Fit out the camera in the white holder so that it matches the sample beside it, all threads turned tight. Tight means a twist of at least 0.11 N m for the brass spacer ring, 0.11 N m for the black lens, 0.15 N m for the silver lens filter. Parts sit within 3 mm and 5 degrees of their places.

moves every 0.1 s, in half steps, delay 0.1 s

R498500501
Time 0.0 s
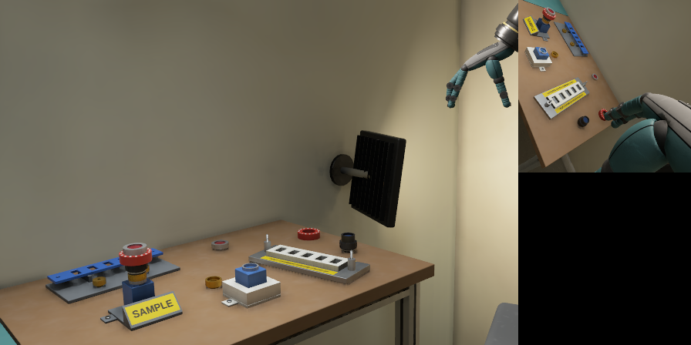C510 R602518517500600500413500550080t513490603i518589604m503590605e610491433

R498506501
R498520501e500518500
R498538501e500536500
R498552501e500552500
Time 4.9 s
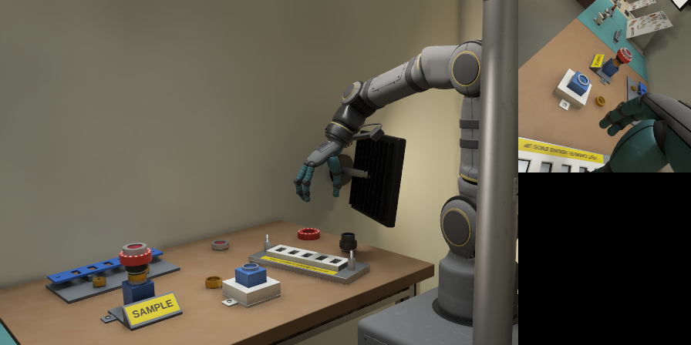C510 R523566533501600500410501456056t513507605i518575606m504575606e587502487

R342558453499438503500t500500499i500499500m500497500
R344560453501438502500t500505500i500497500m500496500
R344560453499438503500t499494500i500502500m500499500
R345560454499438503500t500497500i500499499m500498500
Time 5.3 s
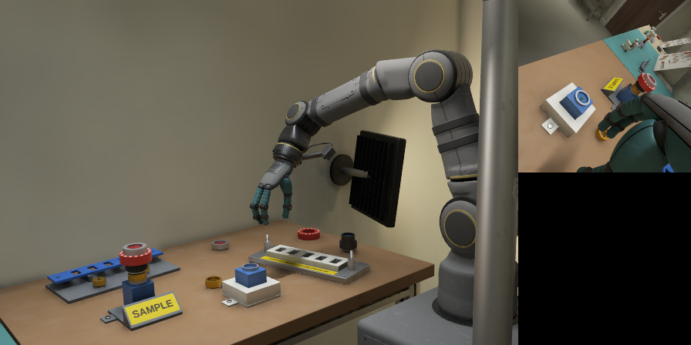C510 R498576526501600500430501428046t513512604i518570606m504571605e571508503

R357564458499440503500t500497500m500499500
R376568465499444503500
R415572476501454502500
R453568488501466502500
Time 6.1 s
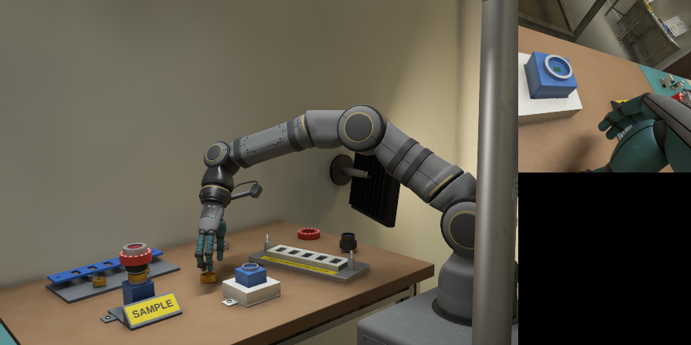C510 R473593518501600500468500405048t513509604i518570605m504570605e548529514

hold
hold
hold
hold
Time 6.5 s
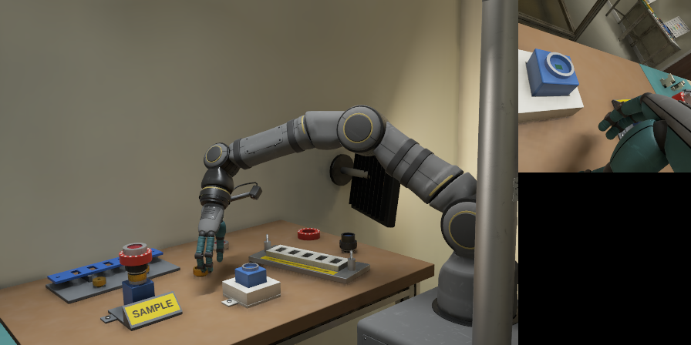C510 R472593518500600500468500405048t513509604i518570605m504570605e548530514

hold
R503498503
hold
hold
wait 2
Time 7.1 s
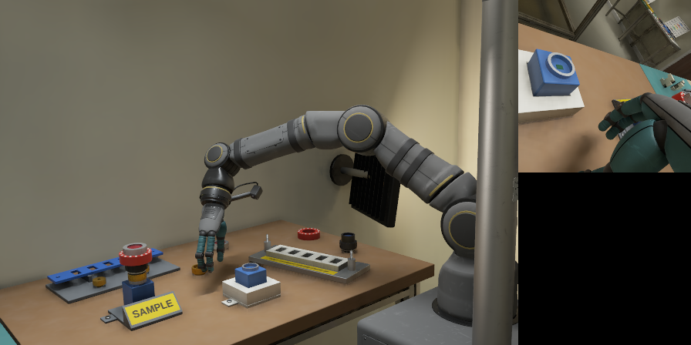C510 R473593518500600500468500405048t513509604i518570605m504570605e548529514

R501474502500516500500
R497452508500536500500
R483446540500566500500
R466458576500588500500
R452486606500596500500
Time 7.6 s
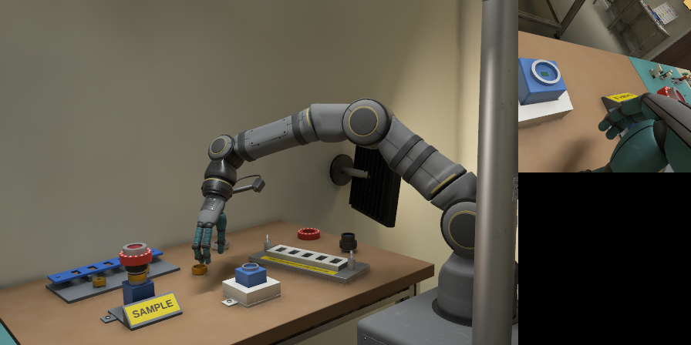C510 R471587521501600500448501414048t513509604i518570605m504570605e552525513

R449510614501592502500
R462536587501566502500
R477548552501538502500
R490542522
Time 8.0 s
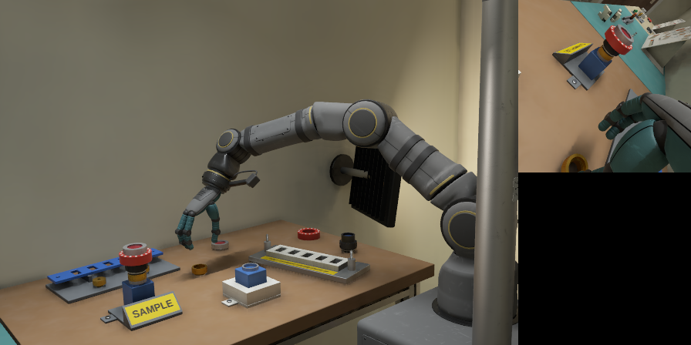C510 R464589537501600500416501446048t513509604i518570605m504570605e550528515

hold
hold
hold
R503500501
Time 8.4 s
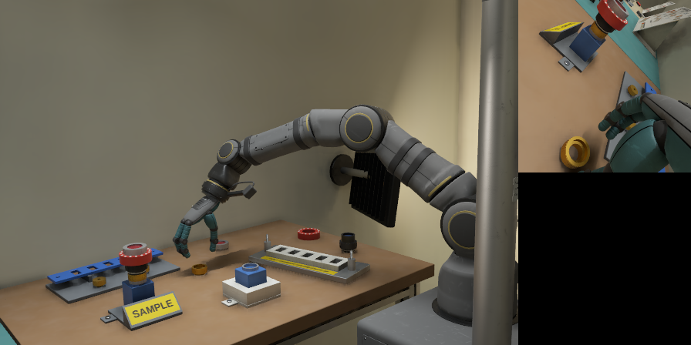C510 R463593538501600500414501449048t513509604i518570605m504570605e550529516

hold
R503508497t500503500i500498501m500499500
R502526490t500509499i500495500m500497499
R503540488t500502500i500499500m500499500
R502546490t500507500i500495500m500497500
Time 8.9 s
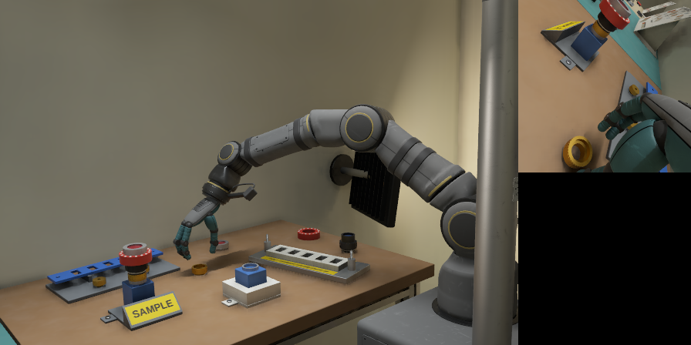C510 R463595538501600500414501449044t513512604i518568605m504569605e550529516

R504540494t500498500i500500501m500499500
Rt500498500i500500501m500499500
R502512499i500501500
hold
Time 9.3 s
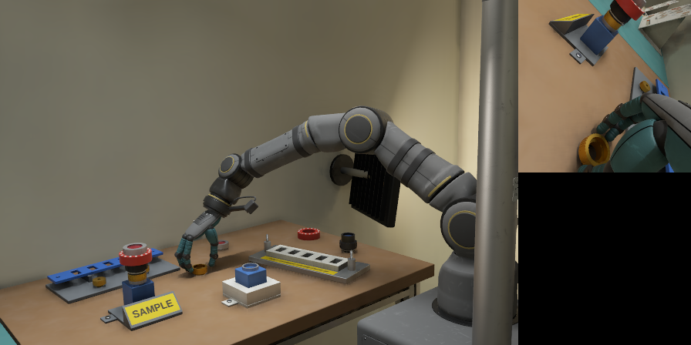C510 R464601536500600500414501449041t513513604i518566606m504567605e550530516

Rt500505500i500493499m500495500
Ri500494499
Ri500495500
Rt500504500i500496500m500495500
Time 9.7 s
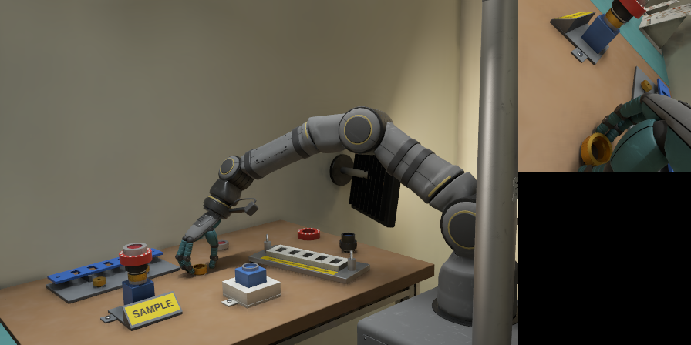C510 R464602536500600500414501449033t513516604i518561605m504563605e549530516

Rt500504500i500496500
Ri500495500m500496500
Ri500498500m500499500
Rt501510498i500494499m500498499
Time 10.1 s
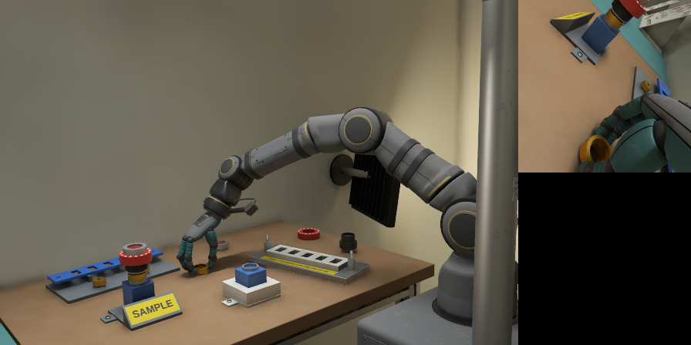C510 R464602536500600500414501449028t513518605i518558606m504559605e549530516

Rt501518495i499490497m500495498
Rt502520494i499488496m500494498
Rt501514497i499490498
Ri500491498
hold
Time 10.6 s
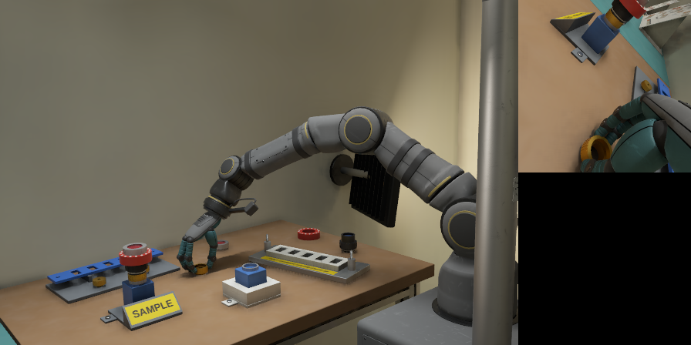C510 R464602536500600500414501449025t513520604i518557606m503559605e550530516

hold
R500480500500484500500
R500458500500464500500
R501430497498440501500
R507412495498422501500t501515496i499490497
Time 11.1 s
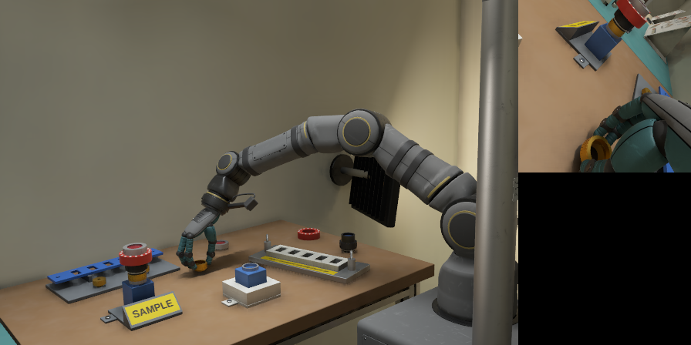C510 R463597536500600500423500437025t513520604i518557605m503559605e548533517

R525410478500404500500t501517495i499489496m500494498
R546416456500390500500t502519494i499488496m500493498
R570432430500382500500t502520494i499487496
R585444410499378498500
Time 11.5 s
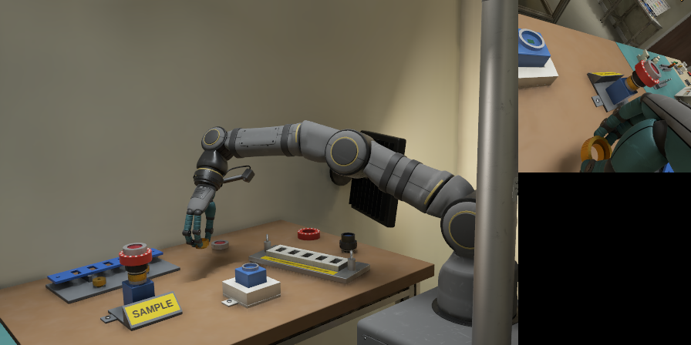C510 R468583530500600501468501405025t513520604i517557605m503559605e542542517

R597454398499376498500
R601458392499376498500
R600462393499380498500
R592468401499390498500
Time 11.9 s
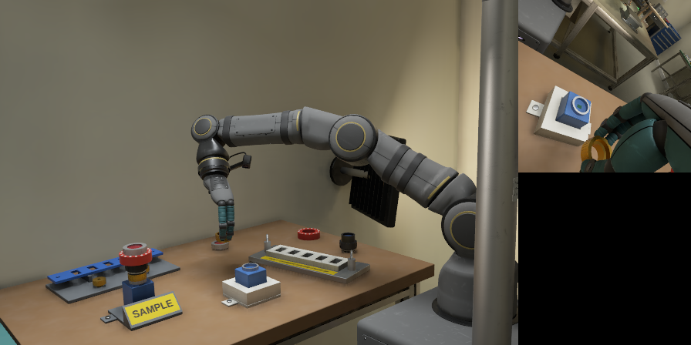C510 R483577514499600501534501406025t513520604i517557605m503559605e545530511

R572490425499416498500
R545516452499446498500
R523526477
hold
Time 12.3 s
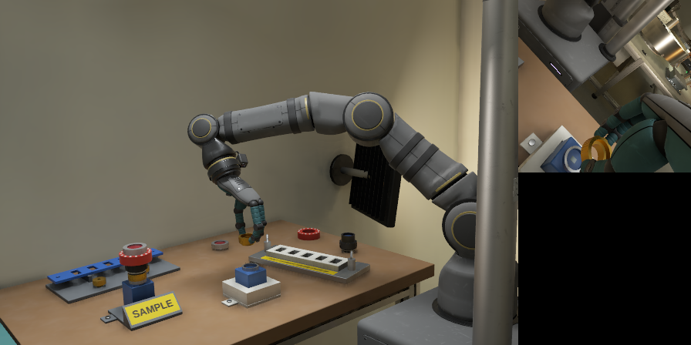C510 R492577504499600501566501425025t513520604i517557605m503559605e549523506

Rt501515496i500490497m501494498
Rt501513497i500491498m501495499
hold
hold
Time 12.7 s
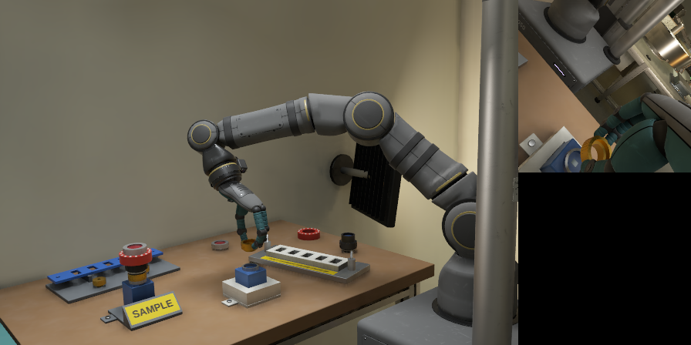C510 R492578504500600500567501426025t512520604i518557605m504559605e549523506

R502520499
R502538499
R502548499
R500542500
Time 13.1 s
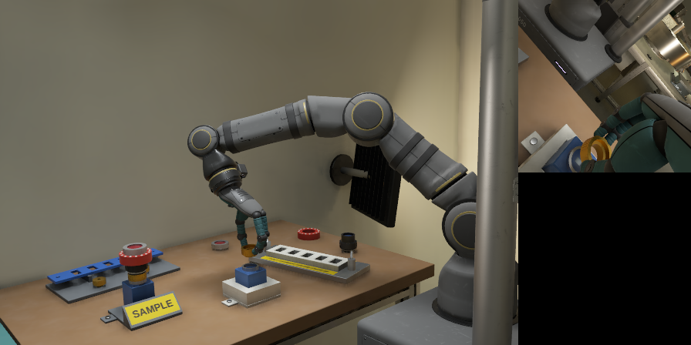C510 R492582504500600500567500426025t512520604i518557605m504559605e548524506

R500528500
R500516500500506500500
R502506499500534500500
R502500499500570500500t501515496m500494498
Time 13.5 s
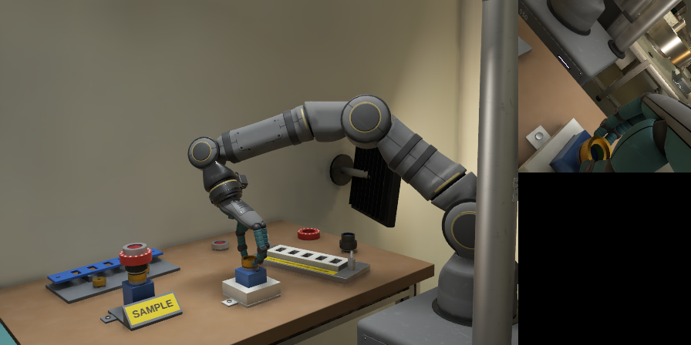C510 R492586503500600501563500423025t512520604i518557605m504559605e548524507

R501500497500604500500t501517495i500489497
R499500498498626501500t502519495i499488497m500493498
R499500498498630501500t502520494i499488496
R497500499498628501500
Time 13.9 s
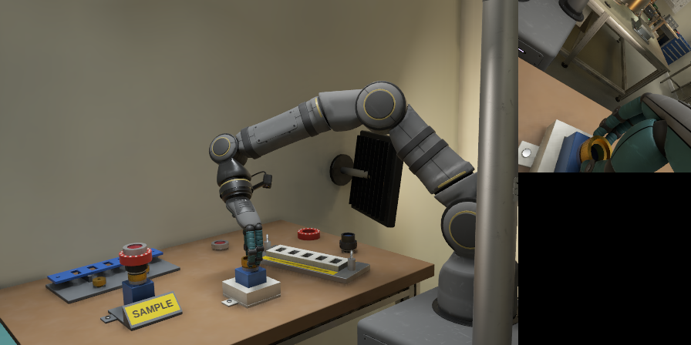C510 R492586503500600501517501401025t512520604i518556605m503559605e555519507

R498500501498622501500
R498502501500616500500
R496502502500614500500
R497500503500614500500
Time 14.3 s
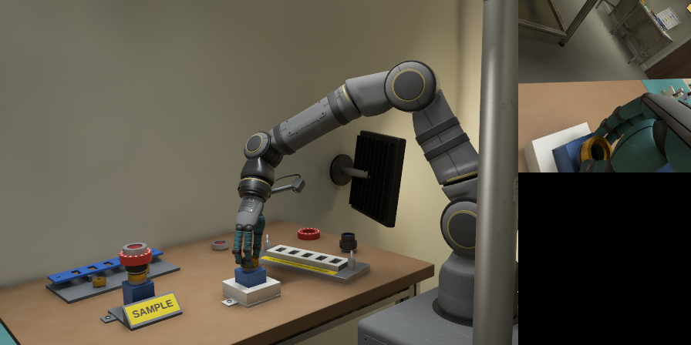C510 R492586502501600500445501416025t513520604i518556605m503559605e570508499

R497500503500618500500
R497500503501618502500
R498502505499608503500
R498502505499592503500
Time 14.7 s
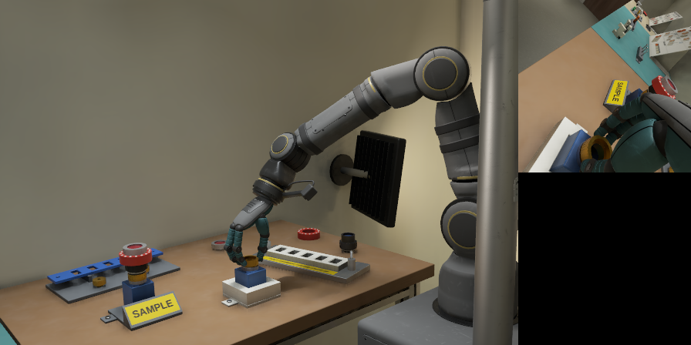C510 R491586502501600500406501466024t513521604i518557605m503559605e579503489

R498500505499576503500
R498500505501564502500
R498502505500556500500
R498502505500550500500
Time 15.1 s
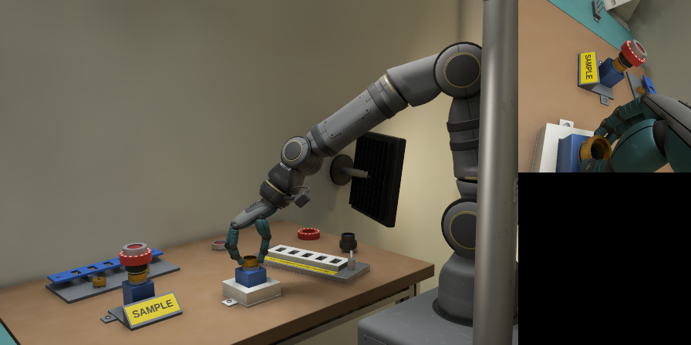C510 R491586502500600500400500504025t513521604i518557605m503559605e583502484

R498502505500546500500
R498502505500544500500
R498502505502544499500
R498502505502544499500
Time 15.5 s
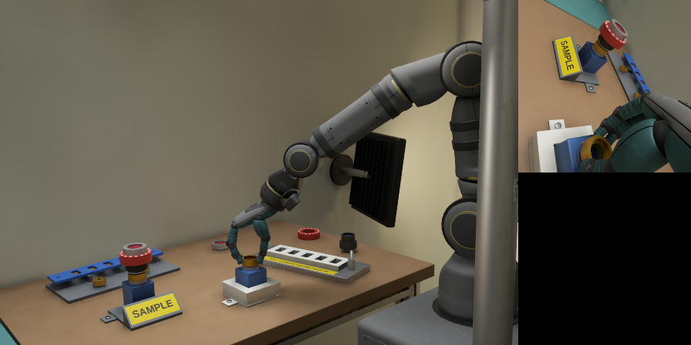C510 R491586502500600499404500529025t513520604i518557605m503559605e584502483

R498502505502546499500
R499502507500546500500
R499502507502548499500
R499502507502552499500
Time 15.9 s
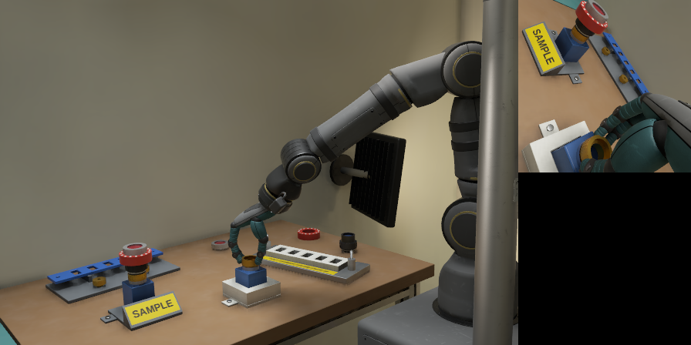C510 R491586502500600499413500549025t513520604i518557605m503559605e584502482

R500502509502560499500
R500500509502570499500
R500502509502590499500t499519494m500492497
R500502511502608499500
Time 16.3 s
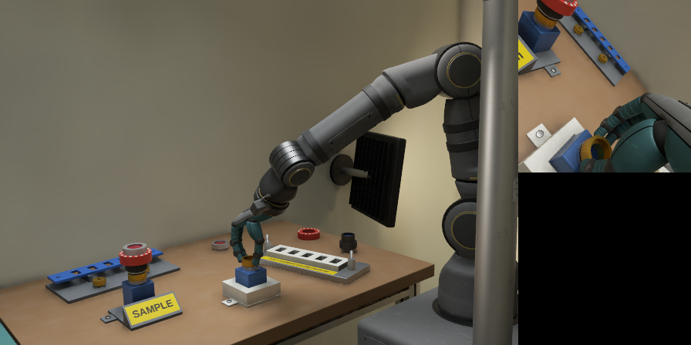C510 R491586503500600499439501579024t513520604i518557605m503559605e578503485

R502502510502622499500
R504500509504630498500
R504502509504634498500
R506502508503636497500
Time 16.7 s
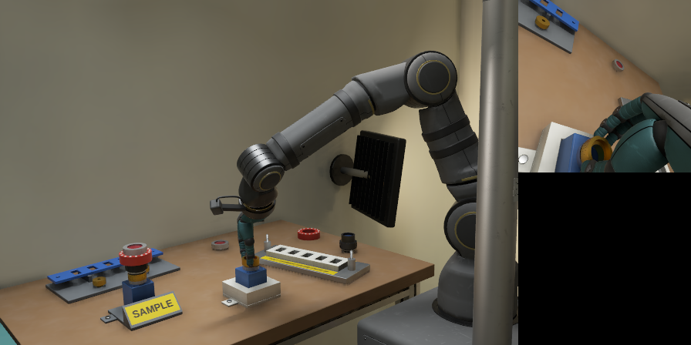C510 R490586503499600499503501600025t512520604i518556605m503558605e564508489

R507502506501640497500
R509502505501644497500
R508502503500640496500
R508502503500630496500t502515496i500492498m501495498
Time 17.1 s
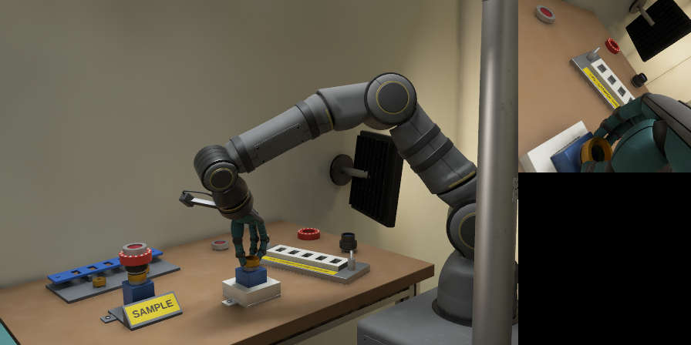C510 R491586504498600499572502570025t511519604i518556605m503558605e550517492

R505502502500596496500t501505499i500497499m500498499e453544503
R505500502500560496500t500499500i500501500m500501500
Ri500502500m500502500
Rt500499500i500503500m500502500
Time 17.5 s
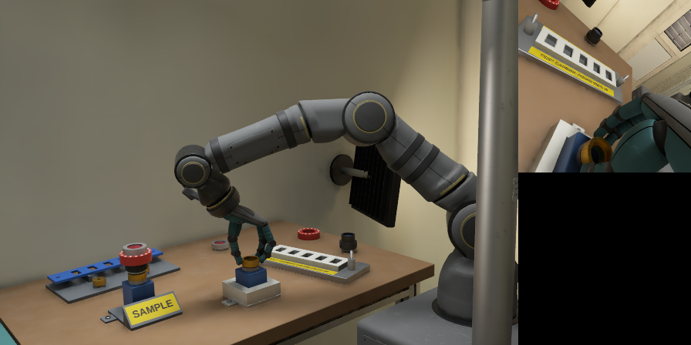C510 R491587504499600500594501533028t511517604i518557605m503559605e544522493

Rt500499500i500503500m500503500
Rt501496500i500506500m500505500
Rt501496500i500506500
R501500502t502497500
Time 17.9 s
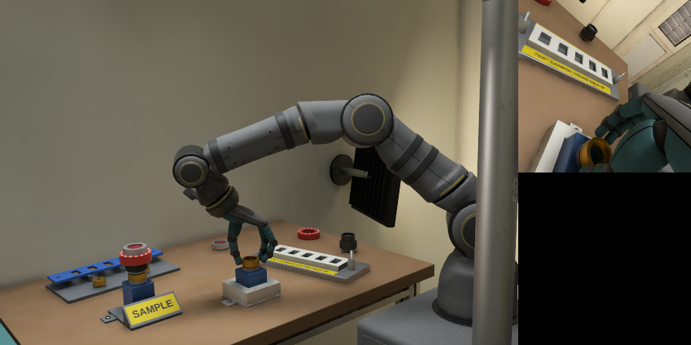C510 R492587504500600500595500532037t512514604i518562605m503564605e544523493

R500500500500482500500t501499500i500503500
R500500496500448500500
R500498496500410500500
R500498496500382500500
